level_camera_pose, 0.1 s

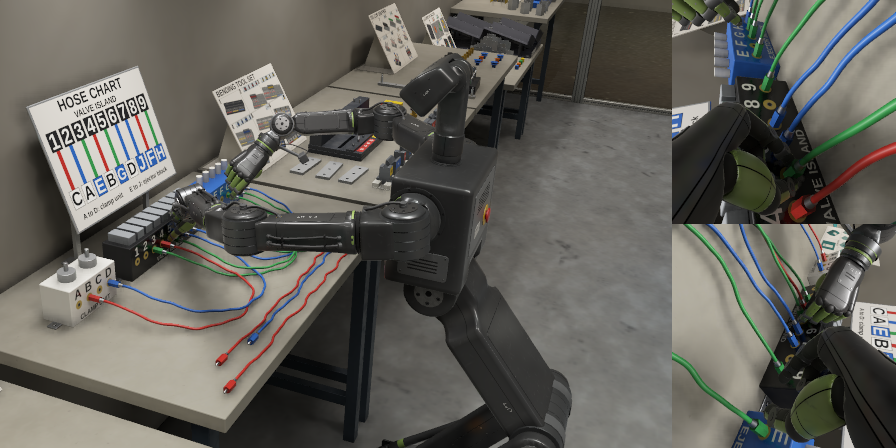R -232 854 1972, -47 86 18, -36 0 -93, 14, tips 15 27 124, 15 67 125, 7 43 74, -10 40 66, -22 39 59. L -367 903 1794, -56 81 19, -28 3 -96, 2, tips 11 -33 124, 19 -54 125, 6 -45 63, -10 -43 56, -22 -42 51. Base. Camera 1804, 2 43 90, 100 -5 0
R442713743453586518464500407014t500500500i500500500m500500500r500500500l500500500 L408726698444581519472503404002t500500500i500500500m500500500r500500500l500500500 B500500500

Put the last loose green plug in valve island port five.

R442713743453586518464500407013r500500499 L407726699443580519472503404000t501493498i500505497l501501501
